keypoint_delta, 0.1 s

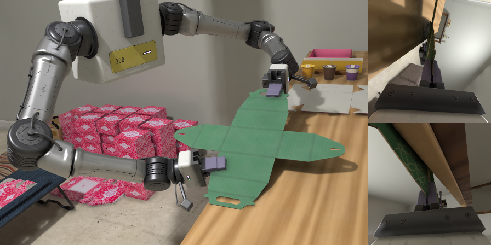R 48 474 856, 99 -12 -12, 16 93 34, 1. L 232 378 1081, -41 31 -86, -13 -95 -28, 1. Base. Camera 1282, -4 38 93, 99 10 0

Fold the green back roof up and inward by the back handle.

R500497499501507504499500499 L500494497500521506500512505
